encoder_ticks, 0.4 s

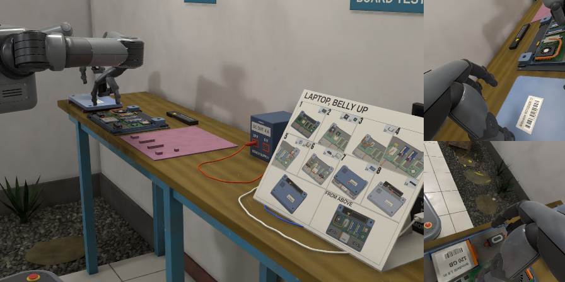R joints 82 27 -70 84 111 -74 -46, 492 104 75, -5 -16 -99, -45 88 -12, 53, tips 17 -1 123, 28 94 125, 6 44 74, -13 40 67. L joints 28 75 -15 88 112 -67 -43, 600 381 116, 8 -19 -98, -62 76 -20, 54, tips 17 1 123, 28 -94 125, 6 -44 74, -13 -40 67. Torso joints 568. Base. Camera -518 -1682 490, 63 73 -27, 76 -65 0
2979,2357,1252,3006,3311,1202,1529,53,17,-1,123,28,94,125,6,44,74,-13,40,67,2369,2899,1876,3047,3322,1288,1558,54,17,1,123,28,-94,125,6,-44,74,-13,-40,67,568,0,0,2048

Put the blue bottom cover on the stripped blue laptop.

2981,2380,1229,3045,3264,1306,1723,53,17,-1,123,28,93,125,6,44,74,-13,40,67,2369,2912,1868,3027,3300,1304,1607,55,17,1,123,28,-94,125,6,-44,75,-13,-40,67,569,0,0,2048
